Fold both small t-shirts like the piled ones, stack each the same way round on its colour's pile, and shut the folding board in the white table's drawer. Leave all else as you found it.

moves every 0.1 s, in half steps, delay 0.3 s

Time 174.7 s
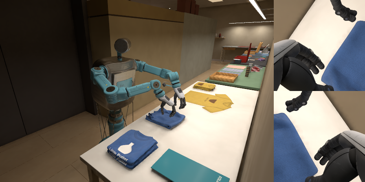C520 R549629487492600503594508467038t515521625i521573625m504573625e459589484 L575629516495600507450491586037t515479625i521427625m504427625e561587605

R513554496 L505554489
R504540499 L503542494
R501530501 L500532497
R500520500 L500520500
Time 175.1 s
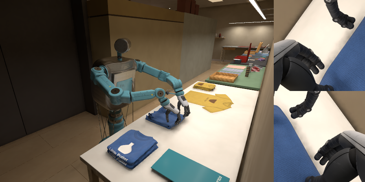C520 R556643484494600502594506467038t515521625i521573625m504573625e462594488 L579643510497600506450494586037t515479625i521427625m504427625e556592600

R500514500 L499514501
hold
R500512500500500500500
Lt501500500
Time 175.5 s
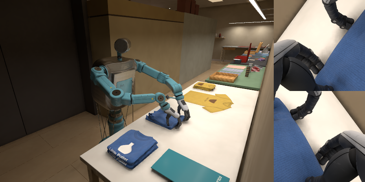C520 R556647484495600502594505467038t514520624i521573625m504573625e463595489 L579647510497600505450494586038t515480625i521427625m504427625e555594600

Rt502501500
Rt502505500i500498500m500497500 Lt501496500i500502500m500503500
R496512499t501506500i500495500m500495500 L500510503t501495500i500504500m500505500
R494512500m500495500 L499510504i500504500
R493512502i500495500m500495500 L499510504t501495500i500504500m500505500
R493512502t501505500i500495500m500495500 L497512506i500504500m500505500
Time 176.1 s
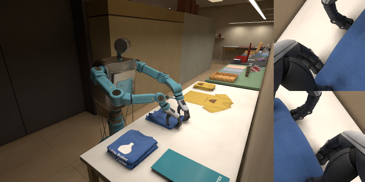C520 R556647485495600502594506467037t514520624i521572625m504572625e463595489 L579647510497600505450494586036t514479624i521428625m504428625e555594600

R494512500t501505500i500495500m500495500 L497512506t501496500i500504500m500505500
R494512500i500495500m500495500 L499512507t501495500i500505500m500505500
R493512502t501505500i500495500m500495500 L499512507i500505500m500505500
R492512500t501505500i500494500m500495500 L499512507t501496500i500505500m500505500
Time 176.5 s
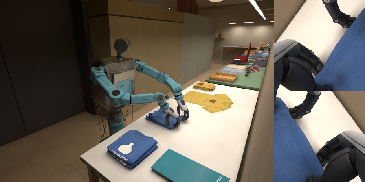C520 R555647485495600502594505467026t514525624i521566625m504565625e462596489 L578647511497600505450494586027t514475624i521432625m504435625e556594601

R492512500t502505500i500494500m500495500 L499512507t501496500i500505500m500505500
R492512500t501505500i500493499m500494499 L499512507t501496500i500506500m500506500
R493514502i500492499m500494499 L497512509500498500500t501496500i500506499m500506499
R493514502t501505500i500492499m500494499 Lt501496500i500507499m500507499
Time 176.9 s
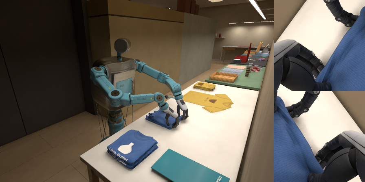C520 R554647485495600502594505467017t514529624i521562626m504560626e460596488 L578647512497600505450494586018t514471624i521437626m504440626e557594602

Rt501500500i500493499m500495500 L500512506t501496500i500507499m500507499
R496514499i500492499m500495500 Lt501496500
Ri500497499m500494500 Lt501500500i500507500m501507499
Rm500493499 Li500507499m501505499
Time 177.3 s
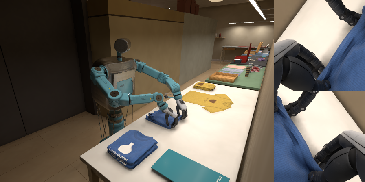C520 R553646486495600502594505467009t514532624i521557626m504555625e459596487 L577647512498600504449495586010t514468624i521441626m503444626e557595603

Rt501508498i499492497m501497498 Li500509499m501502499
Rt502520494i498484494m501494496 Lt501493498i499508497m500505497
Rt504530488i497477490m501490494 Lt502480494i498514494m500509495
Rt504532487i497477489m501489494 Lt503469488i497521490m501512494
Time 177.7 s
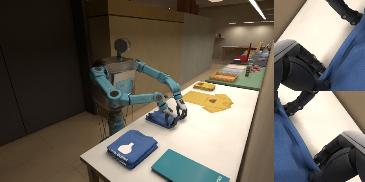C520 R553647486496600502594505467008t515531624i522555626m503551627e459596487 L577647512497600504449495586007t515469625i522446627m504447627e557595603

Ri497477489 L501512504t504467486i497522489m501513493
Rt504532486
Rm500487493
Rt504532486i496477489 Li497523489
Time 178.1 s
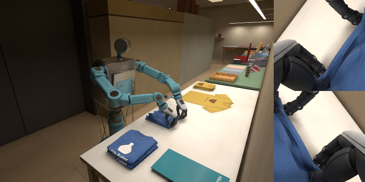C520 R553647486495600502594505467003t515533624i522551626m504551626e459596487 L577647512497600504449495586003t515466624i521448626m505448626e557595604

Lt504469486
Lm498514493
Lt504468486
Rt504533485i496477488
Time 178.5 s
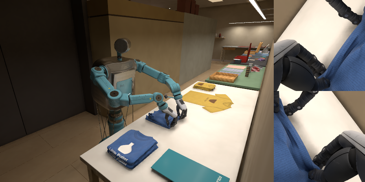C520 R553647486496600502594505467003t515533624i522551626m509551626e459596487 L577647513497600504449495586003t515466624i522448626m507448626e557595604

hold
hold
R494506497e494496494 L501506504500500500500
R494498497500500500500e493492493 L500498506
R494488497499500499500 L500486506499500499500i498524488
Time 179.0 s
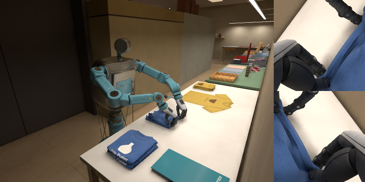C520 R553647486496600502594505467003t515533624i522550626m509551626e459596487 L577647512497600504449495586002t515466624i521448626m509449626e557595604

R493476499497500497500 L500474506
R493464499499500496500 L500464506497500497500
R494458497 L501456504
R493454499497500497500 L500452506497498497500
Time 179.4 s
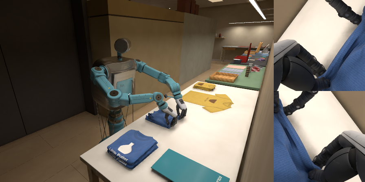C520 R552645486496600501594504467002t515533624i522550626m509551626e458595486 L576645513498600503449496586002t515466624i521448626m509449626e558594605

R493452502497500497500 L497454509497498497500
R490454504 L497454511
R487456504 L495454511e513476512
R485456505500502500500 L492456511500500500500e513476512
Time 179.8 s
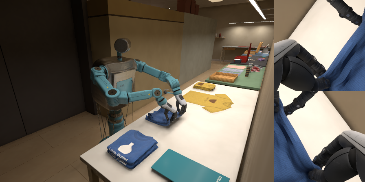C520 R551636487499600500594501467002t515533624i522550626m509551626e456592484 L576636513499600501449499586002t515466624i521449626m509449626e560591607

R486454506 L492456514
R485454507500500500500 L490456513
R485456507 L490456513
R486462506e493476490 L490462513
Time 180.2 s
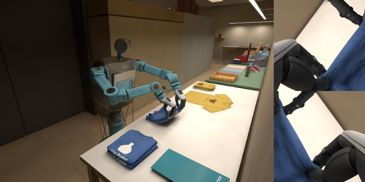C520 R549626488500600500594500467002t515533624i522550626m509551626e455588482 L574626515500600500449500586002t515466624i521449626m509449626e563587609

R487468504 L495466511
R489474503 L496474510
R493482502 L499482507
R496490499 L500490506
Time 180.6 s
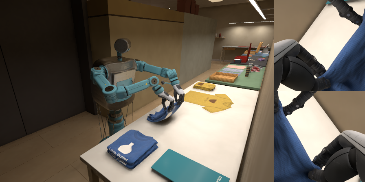C520 R547618490500600500594500467002t515533624i522550626m509551626e454584480 L571618517500600500449500586002t515466624i521449626m509449626e564583610

hold
R497498497
hold
hold
